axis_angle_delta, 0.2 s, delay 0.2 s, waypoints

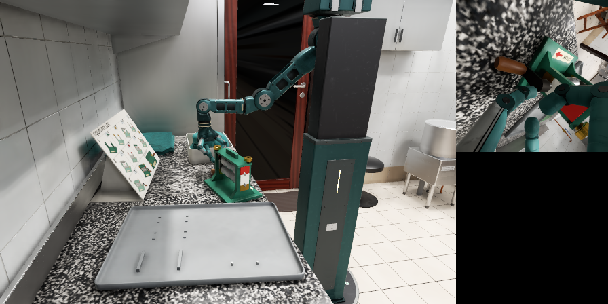R 44 471 920, -65 -19 -73, -70 -21 68, 10, tips 0 0 153, 17 10 113, -17 10 112. Base. Camera -1096 597 1358, 93 -15 -33, -16 -99 1

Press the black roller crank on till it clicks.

position: 0.3 -0.4 -0.8; rotation: -0.09 -0.44 0.89 2.2; gripper: 0.9; thumb: 0.0 0.0 0.0; index: 0.0 0.0 0.0; middle: 0.0 0.0 0.1
base: 0.0 0.0 0.0
